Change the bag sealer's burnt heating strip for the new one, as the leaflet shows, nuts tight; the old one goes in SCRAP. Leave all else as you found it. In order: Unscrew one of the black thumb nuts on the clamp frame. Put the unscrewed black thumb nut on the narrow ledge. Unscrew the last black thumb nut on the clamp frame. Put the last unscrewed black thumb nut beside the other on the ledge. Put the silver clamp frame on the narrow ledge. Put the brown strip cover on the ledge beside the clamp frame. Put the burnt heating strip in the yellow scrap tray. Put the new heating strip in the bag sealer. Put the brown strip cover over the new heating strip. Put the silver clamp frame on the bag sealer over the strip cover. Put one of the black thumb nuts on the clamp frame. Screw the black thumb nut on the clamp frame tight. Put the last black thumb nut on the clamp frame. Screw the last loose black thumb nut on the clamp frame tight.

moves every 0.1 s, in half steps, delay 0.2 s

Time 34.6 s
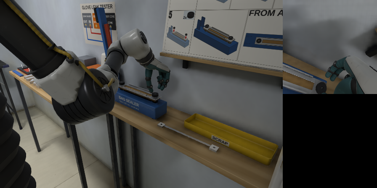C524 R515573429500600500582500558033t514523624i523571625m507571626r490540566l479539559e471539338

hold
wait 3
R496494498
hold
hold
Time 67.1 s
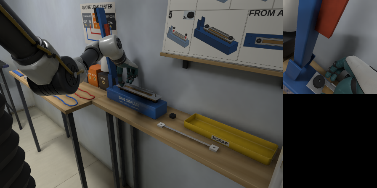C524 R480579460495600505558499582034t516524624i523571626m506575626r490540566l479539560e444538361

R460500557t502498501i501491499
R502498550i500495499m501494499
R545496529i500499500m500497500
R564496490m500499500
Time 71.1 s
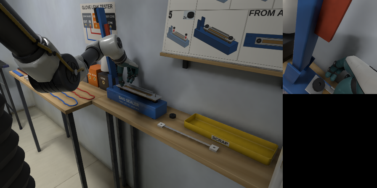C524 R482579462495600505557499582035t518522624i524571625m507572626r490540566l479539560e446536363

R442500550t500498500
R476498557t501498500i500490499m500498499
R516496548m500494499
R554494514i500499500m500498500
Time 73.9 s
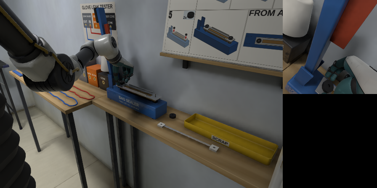C524 R473579467495600504557499582034t515523624i524571625m506572625r490540566l479539560e440533368

R562496484
R554496452t498501500
R526496433t490506500
R490496440t489511499
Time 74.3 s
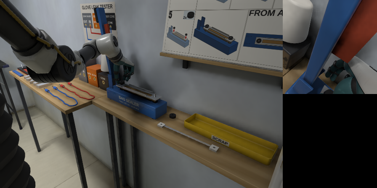C524 R478579470495600505557499582039t524517625i524571625m506572625r490540566l479539560e444531370

R447498474t497504499
R430500508
R439500544t500499500m500498500
R466500559i500490499m500499500
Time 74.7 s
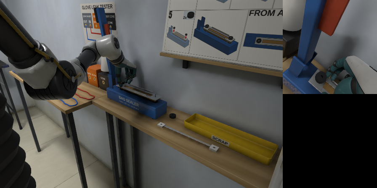C524 R478578460496600505557498582034t514524624i524574625m506573625r490540566l479539560e444538361

R508498550t501499501m501493499
R551494522i500499500m500498499
R565494482
R554496452m500501500
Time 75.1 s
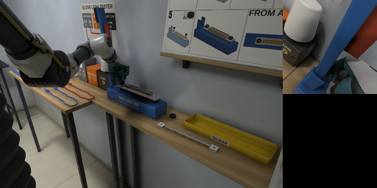C524 R472579470496600504557499582033t514523624i523571625m506571625r490540566l479539560e440532370

R526498435t490506499
R488496442t489511498
R445498474t498504499
R430498508t496499500
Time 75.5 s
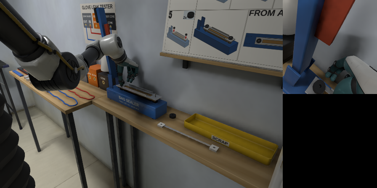C524 R482579463495600505557499582036t516520625i524571625m506571625r490540566l479539560e447535364

R439500544t500498500m500498500
R464500559t501498500i501490499
R508498548m500494499
R549494524i500499500
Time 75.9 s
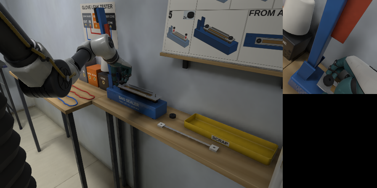C524 R473578464496600505558498582037t514523624i524574625m506577626r490540566l479539560e440536364

R566496484i500501500
R554496452m500501500
R526498435t490506499m500501500
R486496442t489512499
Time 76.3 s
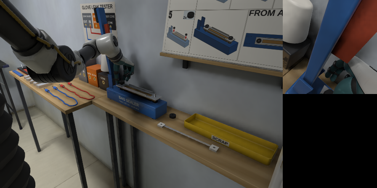C524 R478579470495600505557499582039t524517625i524570625m506571625r490540566l479539560e444531370

R445498474t498504500
R430498510t497500500
R439500544t501503500i500496500m500496499r500500499
R466500559t502507499i499488499m500495499r500500497l500500498
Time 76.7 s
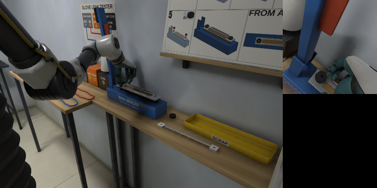C524 R479578460496600505557498582035t514524624i524573625m506574626r490540566l479539560e444538361

R512498546t502508499l500500497
R549494522t500496500i500501500m501500500r500500501l500500501
R564496484t500493501m500503501l500500502
R554496452t496493501
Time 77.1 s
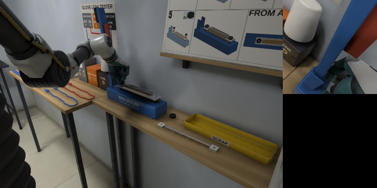C524 R472579470496600504557499582024t515530623i523568625m506569624r490540564l479539558e440532370

R526498433t489498500
R490496440t488507499
R445498476t497503499
R430498510t498502500
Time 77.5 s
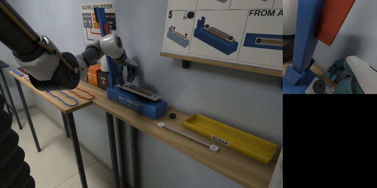C524 R481578462495600505557499582036t517520624i524571625m506571625r490540566l478539560e446537361

R447502538t501501500
R481502543i500490499
R511500520m501494499
R526494493i500499500
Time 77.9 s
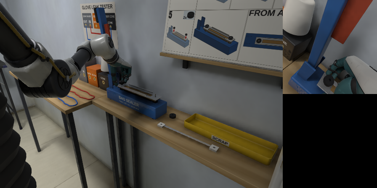C524 R473578464496600505557498582038t514522624i524574626m506577626r490540566l478539560e440536364

R522496485i500501500
R508496492
Rm500501500
hold
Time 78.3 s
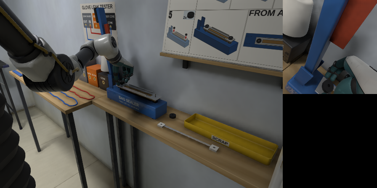C524 R477579465495600504557499582033t515522624i524570625m507571625r490540566l478539560e443535366

hold
hold
Rt500509500i500491500m500495500
R500496496
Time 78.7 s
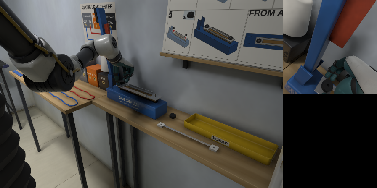C524 R476579465495600504557499582034t515522624i524571625m507572625r490540566l478539560e443535366

Rt500504500i500495500m500495500
Rt500498500i500501500m500495500
R500496498500496500500t500504499i499497499m500499499
R500496500500488500500t501513497i499493498m500496498r500500498l501500498
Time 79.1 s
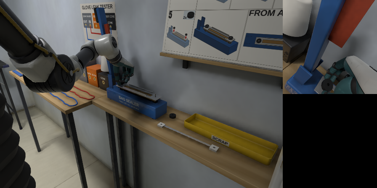C524 R477579465495600504557499582024t515527625i524565626m507567625r490540566l478539560e443535366

R498496498502476498500t502520494i499490497m499493497r500500497
R498494498502464498500t502522493i499489497m499492497r500500497l501500497
R500492498502458498500i498489497r500500497
R498488500502458498500t503520494i498488497r500500497l501500497
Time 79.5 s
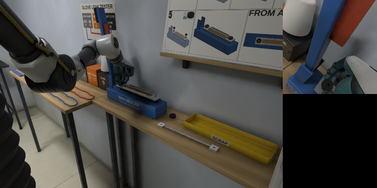C524 R477579465495600504550499587021t514528624i524564625m506564624r490540564l479539558e444535365

R498484500504464498500r500500497
R498480500502472500500r500500497l500500498
R498476498502482500500r500500497l500500498
R498470498
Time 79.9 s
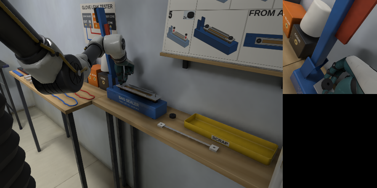C524 R477578465496600504523497597019t514529624i524564626m506563624r490540561l480539555e449535364

R498476496t503513497i498490497m500497499r500501498l500501498
hold
hold
Rt502514496r499501499l500501499
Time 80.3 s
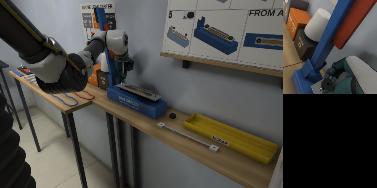C524 R477573465496600505515496599020t514529624i525565626m506563624r491540558l479540553e451535363

hold
R504484490508502498500
R511462470526504495500r500502499l500501500
R522456445542508493500
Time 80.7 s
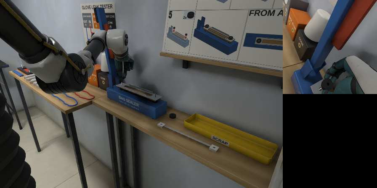C524 R477573465495600505515496599020t514529624i524565626m506563624r490542556l478541551e451535363

R530468427552514490500t503515496m500496499
R539484415550520488500t503517495i498489496m500495498
R547496408544526487500t503519494i498487496m500494498
R551504412530526489500t503520493m500493497
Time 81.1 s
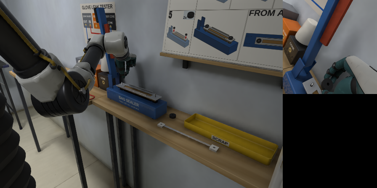C524 R482566457502595530520470593020t514529624i524565626m506563624r490543556l478542551e456543344

R553512418514526494500i497487496
R562518424504526496500
R568524428500526498500
R570530434498526498500
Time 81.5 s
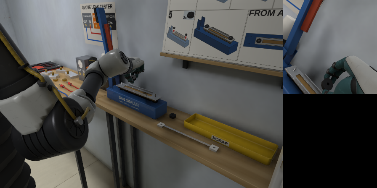C524 R495567437517586548535449579019t514530624i524565626m506563624r490543556l478542551e464545315

R572532438496526498500
R574536444488526502500
R576540449480524511500t502513497i499489497m501497499
R577546459471522519500t502514496
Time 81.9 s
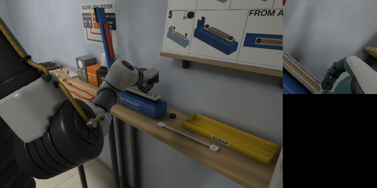C524 R508573425525586544547450573019t514530624i524565626m506563624r490543556l478542551e471541307

R579552463463522527500t503516495i498488496m500495498
R569556472461516531500t503519494i497487496m500494498
R557558478463510531500t503520494
R540556485471506525500
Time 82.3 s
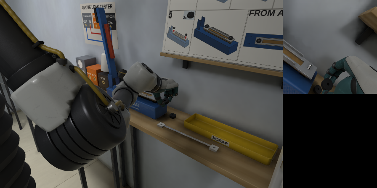C524 R527585414516597519566475571020t514529624i524564626m506563624r490543556l478542551e482535311

R520548493481502517500
R506538496490500508500
R500524498
R498514500t503516495i498488496m500495498
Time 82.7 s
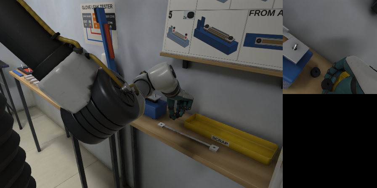C524 R534596410501600501570499571020t514530624i523565626m506563625r490543556l478542551e483534319

R498508500t503513496i499489496m500496498
hold
Rm500497499
Rt502514496i498490497
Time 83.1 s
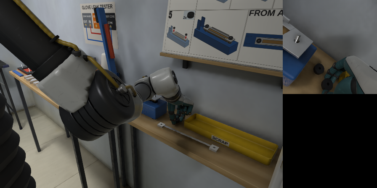C524 R534600410500600500570501572020t515529624i524565626m506563624r490543556l478542551e482535322

hold
hold
Rt501507499i499495499m500498500
Rt501500500i501500500m500499500
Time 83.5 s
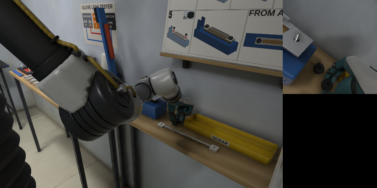C524 R534600410500600500570500572020t515529624i524564625m506563624r490543556l478542551e482535322

Rt500498500i500502500m500502500
Rt500496500i500504500m500504500
Rt500493500i499508500m500509500r500499502l500499501
Rr500496504l501498505
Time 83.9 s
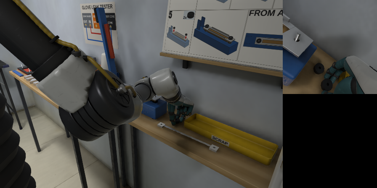C524 R534600410500600500570500572023t515527624i525566626m506564625r490543556l478542551e482535322

Rr500499505l500499503
Rt500499500i500501500r500499503l501498503
Rr500501504l501498503
R498494500
